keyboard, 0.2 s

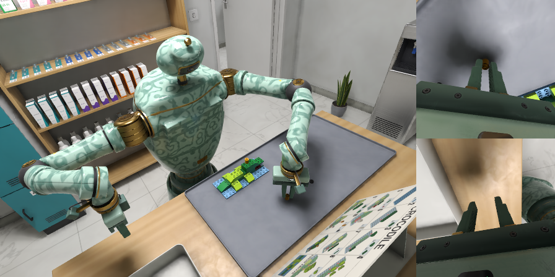R -334 605 369, 0 100 0, -56 0 83, 35. L 198 707 519, 0 100 0, -98 0 20, 14. Base. Camera 1542, -8 62 78, 99 13 0

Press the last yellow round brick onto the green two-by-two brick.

L> q1 x14
